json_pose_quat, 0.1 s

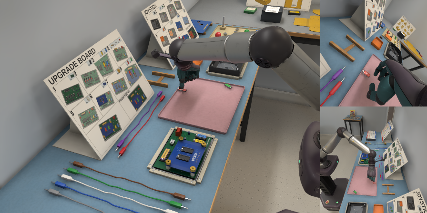R 612 -154 49, -1 0 -100, 5 -100 -1, 12, tips 18 28 106, 18 66 108, 7 44 74, -10 40 66, -22 40 60. Base. Camera 276 859 693, 33 -75 -57, -92 -39 -3
{"arm": {"position": [0.612, -0.154, 0.049], "rotation": [0.003, -1.000, -0.024, 0.004], "gripper": 0.012, "thumb": [0.018, 0.028, 0.106], "index": [0.018, 0.066, 0.108], "middle": [0.007, 0.044, 0.074], "ring": [-0.010, 0.040, 0.066], "little": [-0.022, 0.040, 0.060]}, "base": [0.000, 0.000, 0.000]}

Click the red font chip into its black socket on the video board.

{"arm": {"position": [0.627, -0.180, 0.025], "rotation": [0.002, -1.000, 0.019, 0.005], "index": [0.018, 0.065, 0.108], "little": [-0.021, 0.040, 0.060]}}
